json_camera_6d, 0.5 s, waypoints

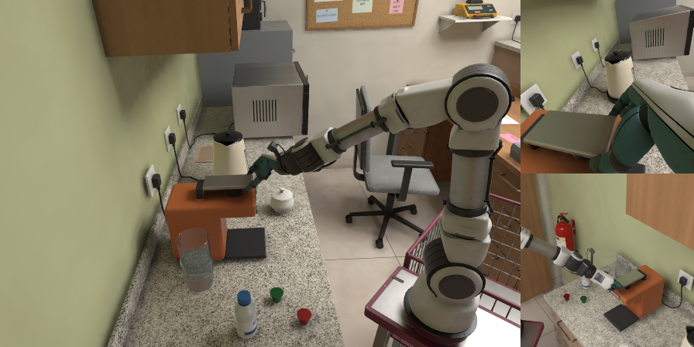R -33 20 1071, -68 64 35, -4 -51 86, 40, tips 14 9 124, 12 85 125, 6 44 67, -10 40 59. Camera 812, -3 -86 -50
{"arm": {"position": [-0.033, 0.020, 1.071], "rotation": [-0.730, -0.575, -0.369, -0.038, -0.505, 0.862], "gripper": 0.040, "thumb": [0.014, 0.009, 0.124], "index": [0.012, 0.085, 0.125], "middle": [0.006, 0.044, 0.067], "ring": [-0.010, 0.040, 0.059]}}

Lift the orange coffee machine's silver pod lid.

{"arm": {"position": [-0.031, 0.012, 1.067], "rotation": [-0.730, -0.578, -0.363, -0.031, -0.503, 0.864], "gripper": 0.026, "thumb": [0.018, 0.051, 0.114], "index": [0.019, 0.043, 0.114], "middle": [0.006, 0.044, 0.063], "ring": [-0.010, 0.042, 0.056]}}
